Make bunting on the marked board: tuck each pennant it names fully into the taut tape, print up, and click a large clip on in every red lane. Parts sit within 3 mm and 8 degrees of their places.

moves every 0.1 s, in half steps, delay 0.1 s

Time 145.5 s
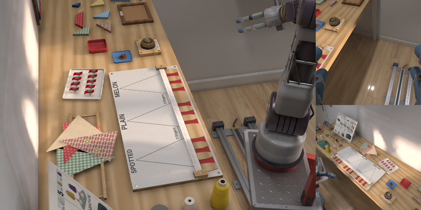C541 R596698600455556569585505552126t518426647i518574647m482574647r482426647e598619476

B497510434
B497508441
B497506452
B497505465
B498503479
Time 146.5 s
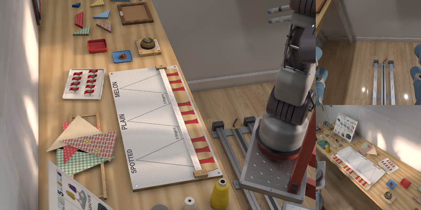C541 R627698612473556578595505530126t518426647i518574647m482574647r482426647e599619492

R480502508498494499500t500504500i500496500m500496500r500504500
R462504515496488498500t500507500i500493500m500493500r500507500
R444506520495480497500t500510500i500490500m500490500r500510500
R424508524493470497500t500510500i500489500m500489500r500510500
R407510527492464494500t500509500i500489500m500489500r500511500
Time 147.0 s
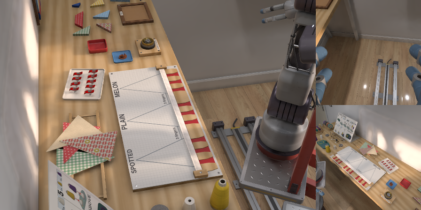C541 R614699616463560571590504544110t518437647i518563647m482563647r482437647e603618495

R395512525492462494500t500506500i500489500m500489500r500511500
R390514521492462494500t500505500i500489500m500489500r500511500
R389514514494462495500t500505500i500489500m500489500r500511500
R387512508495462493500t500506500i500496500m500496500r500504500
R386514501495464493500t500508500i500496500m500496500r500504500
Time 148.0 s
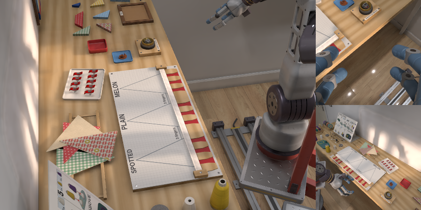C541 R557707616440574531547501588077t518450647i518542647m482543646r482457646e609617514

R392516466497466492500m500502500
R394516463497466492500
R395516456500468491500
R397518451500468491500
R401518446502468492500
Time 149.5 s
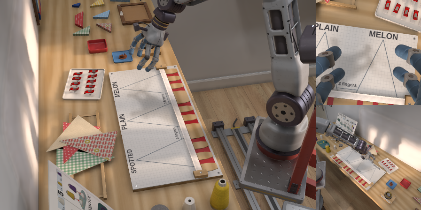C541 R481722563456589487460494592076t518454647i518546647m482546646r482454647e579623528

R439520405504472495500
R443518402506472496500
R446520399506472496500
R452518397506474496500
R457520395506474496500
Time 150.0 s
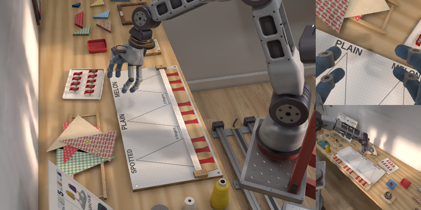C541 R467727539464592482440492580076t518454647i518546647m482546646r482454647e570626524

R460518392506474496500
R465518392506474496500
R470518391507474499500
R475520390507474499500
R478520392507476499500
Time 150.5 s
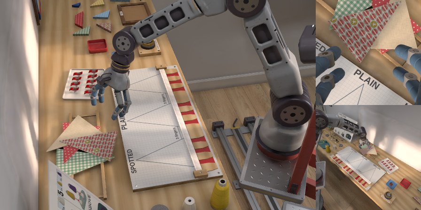C541 R458733507472594481421489560076t518454647i518546647m482546646r482454647e558630513

R482522398505478498500
R483532423503484499500
R483544452502492501500
R486538478
R491524491500498500500
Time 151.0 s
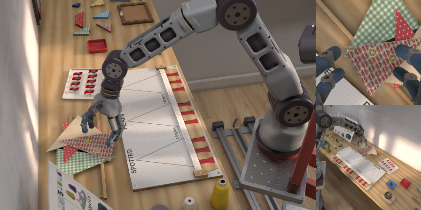C541 R453742489475595481415487550076t518454647i518546647m482546646r482454647e550635505

R496512500
hold
hold
hold
R500506500
R500516500
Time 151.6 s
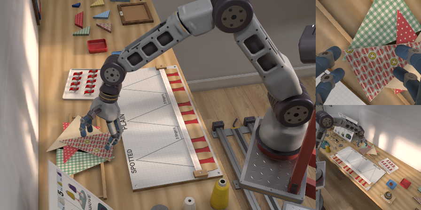C541 R453743489475595481414487550076t518454647i518546647m482546646r482454647e549636505

R500528500499500502500
R499536497
R499540497
R500538500498500499500
R500530500
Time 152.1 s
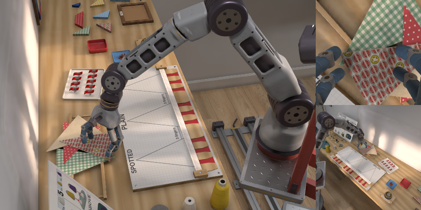C541 R452752488475595481414487550076t518454647i518546647m482546646r482454647e546638505

R500522500
R493514501
R483508503
R479502501
R479500501
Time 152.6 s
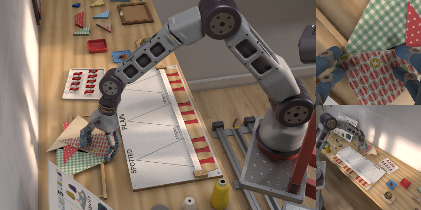C541 R450756489475595480414488550076t518454647i518546647m482546646r482454646e542641505

R477500502
R479502503
R479500503
R479500503
R477500502
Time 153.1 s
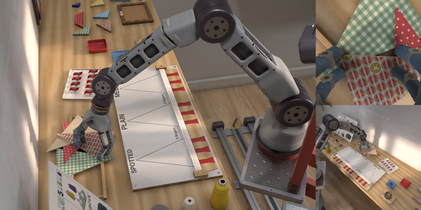C541 R444756489475595480414488550076t518454647i518546647m482546646r482454646e539644506

R479500503
R479500503
R477500502
R477502502
R479500503
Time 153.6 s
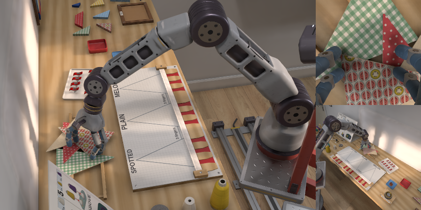C541 R439756490475595480414488550076t518454647i518546647m482546646r482454646e535647506

R483498503
R488496501
R496484500
R503470499
R504470500
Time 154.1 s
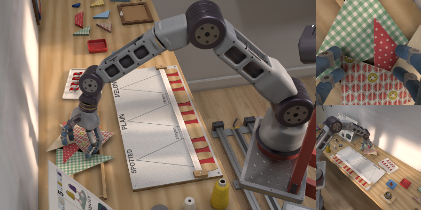C541 R435754490475595480414488550076t518454647i518546647m482546646r482454646e533649506

R503480499
R500490500
hold
hold
R505502504503502499500
R510504511506506496500
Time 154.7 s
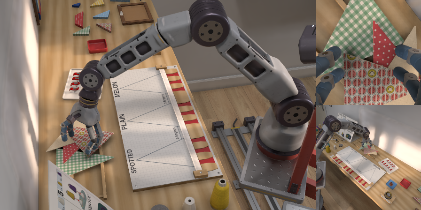C541 R436750490475595480414488550076t518454647i518546647m482546646r482454646e535647506

R517508519515510492500
R522510524522516486500
R525512527526518483500
R525512527524518483500
R520514523518514486500
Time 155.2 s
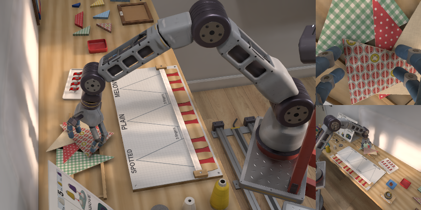C541 R441752496482598497419487557076t518454647i518546647m482546646r482454646e535647504

R514516518511508492500
R506518510506504496500
R497518505
R490512506
R485506513
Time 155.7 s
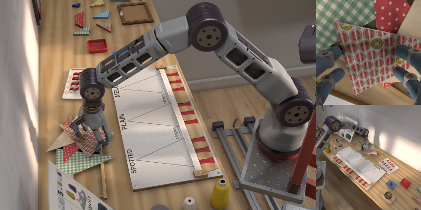C541 R444757501489599507423487562076t518454647i518546647m482546646r482454646e533649503

R482500516
R482500516
R482500514
R482500514
R480500515
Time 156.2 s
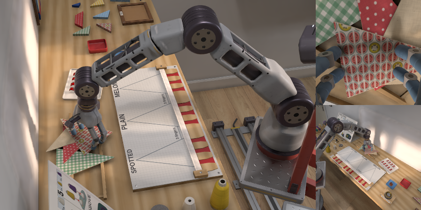C541 R440757504489599507422487562076t518454647i518546647m482546646r482454646e530653504

R482500514
R482500514
R482500514
R486498511
R493492505
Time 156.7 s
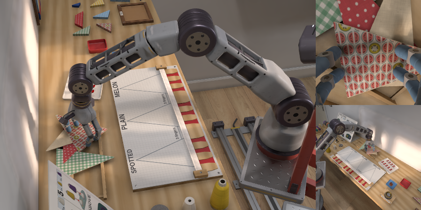C541 R434757508489599507422487562076t518454647i518546647m482546646r482454646e527656507

R497478501t500500499
R501466498
R501466498
R501476498
R500488500
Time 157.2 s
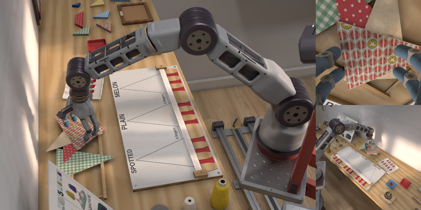C541 R434751509489599507422487562076t518454646i518546647m482546646r482454646e528655507

hold
hold
hold
B502496503
B509486510
B517473519
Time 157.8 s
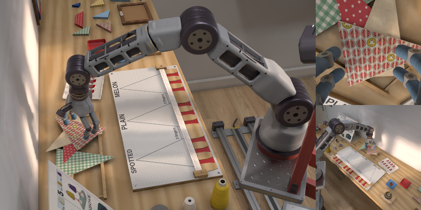C541 R434749508489599507422487562076t518454646i518546647m482546646r482454646e529654507

B523461527
B525456531
B524458529
B518466523
B510480514
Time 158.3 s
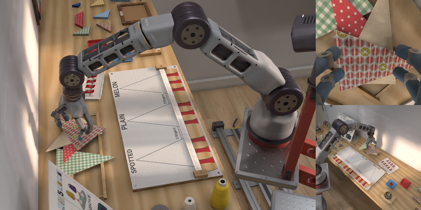C541 R428749507489599506417487554076t518454646i518546647m482546646r482454646e523654514

hold
hold
hold
hold
hold
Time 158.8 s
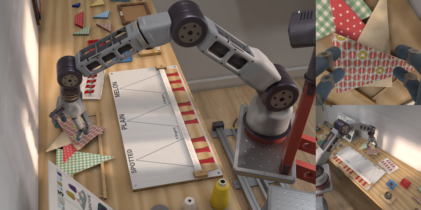C541 R427750506489599506416487552076t518454646i518546647m482546646r482454646e521654516

hold
R497496505498506499500t500505496i500498499m500497499r500503498
R493490510497514501500t500509491i500494494m500493494r500507493
R491492514495532502500t500511487i500491489m500490489r500510489
R490498515489550504500t500507492i500490486m500489486r500510486
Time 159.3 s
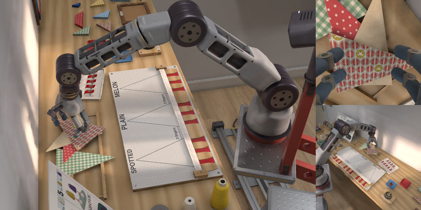C541 R426748508488599505420488559064t518461640i518541644m482541643r482460642e521654516

R487502523487562505500t500502497i500496493m500496493r500504493
R483500525488568507500i500496493m500497494r500503494
R482500529489570510500i500498497r500501498
R480498533490570513500t500501498
R477498538491570514500t500503497r500501500
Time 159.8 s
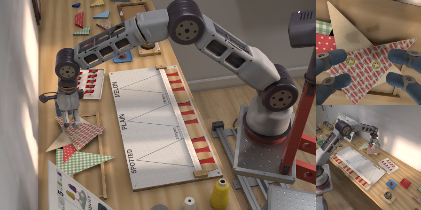C541 R421748515483599502474494596051t518465635i518532631m482532631r482468631e520655521

R477500535493570514500t500504500i500494498m500494498r500506498
R478504532495570515500t500501500i500500499m500501500r500500499
R480504528495570515500t500500498i500501500m500501500r500499500
R481508526498568514500
R483512525499564515500
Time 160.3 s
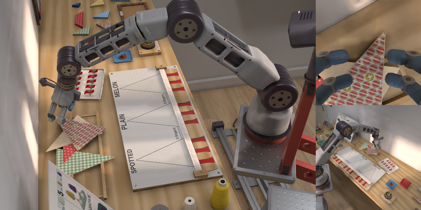C541 R415749523475596509532499595048t518468632i518531630m482531630r482469630e520655523

R483518525501550512500
R484524524503532508500
R487530518503516504500
R492524512
R497516507
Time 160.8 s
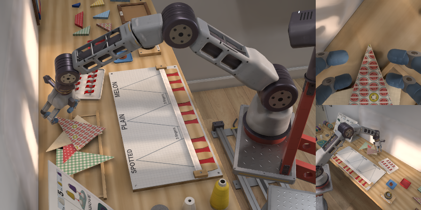C541 R411755529472594520561502579049t518468631i518532631m482532630r482468630e516660522

hold
hold
R501504498
R501510498
R500518500
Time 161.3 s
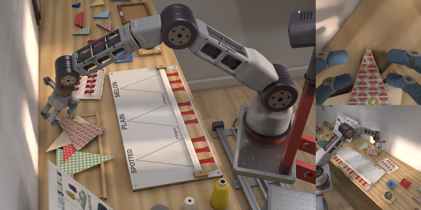C541 R411757530472594520561501579049t518468631i518532631m482532630r482468630e515661522

R500520500
R500518500
R500514500
hold
hold
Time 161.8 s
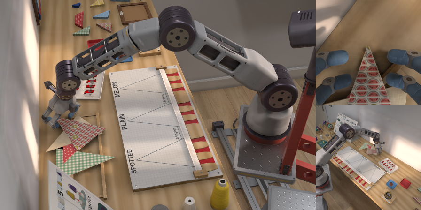C541 R411761530472594520561501579049t518468631i518532631m482532630r482468630e514662522

hold
R500502500t500503500i500497500m500497500r500503500
Rt500507500i500493500m500493500r500507500
R500502500t500510500i500490500m500490500r500510500
Rt500510500i500488500m500488500r500512500
Rt500510499i500489500m500489500r500510500
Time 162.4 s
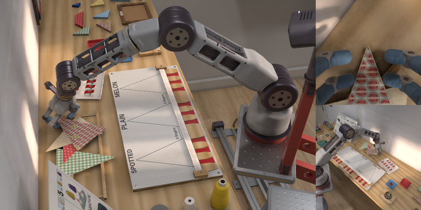C541 R411761530472594520561501579037t518474631i518526631m482526630r482474630e514662522

Rt500507500i500495500m500502500r500499500
Rt500499500i500500499m500498499r500503499
R500502500t500494499i500498498m500495497r500506496
Rt500496498i500495497m500491497r500509496
Rt500500497i500492496m500488495r500512494
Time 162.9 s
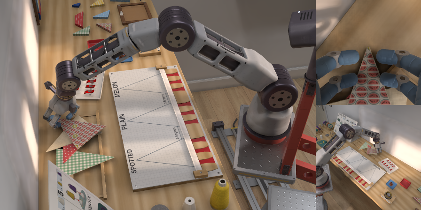C541 R411761530472594520561501579022t518480631i518518630m482523631r482477631e514662522

Rt500502498r500512495
R500500500498502499500i500496499
R500496500t500501500i500499500
R500488500497500496500
R499478502494500488500
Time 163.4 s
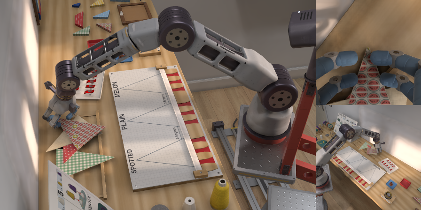C541 R411761530473594519562502579015t518480628i518510627m482523631r482477631e514663523

R496470503489500481500
R495466502484500477500
R496464503483500476500t500498501i500503502m500493497r500508497
R496472503484500479500t500497501i500504502m500495498r500505497
R497480501484500482500r500505498
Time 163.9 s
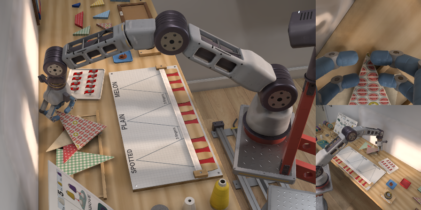C541 R411752530491599507561500579016t518479629i518512627m482521630r482479631e509671527

R499488502489500486500
R499490502494500490500r500505498
R500492500
hold
hold
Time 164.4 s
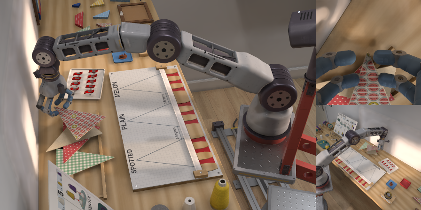C541 R411749530500600500561500579021t518477629i518514628m482521630r482479631e505677529

hold
hold
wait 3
R506500505500498500500
R515502514500496500500
R527500526500490500500
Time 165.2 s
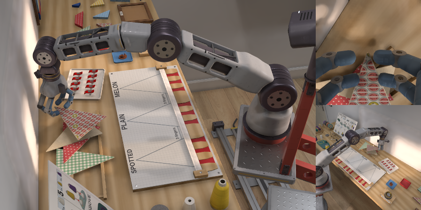C541 R413750531500600500560500580021t518477629i518514628m482521630r482479631e507675529

R539502539500484500500
R554500550499476502500
R563502559499470502500
R565502560502466501500
R560504555502464501500
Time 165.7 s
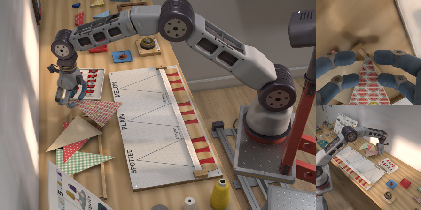C541 R425750543498600500543501590021t518477629i518514628m482521630r482479631e515662534

R557502552502464501500
R556502554500464500500
R556502554500464500500
R558502554500464500500
R560502555501464503500
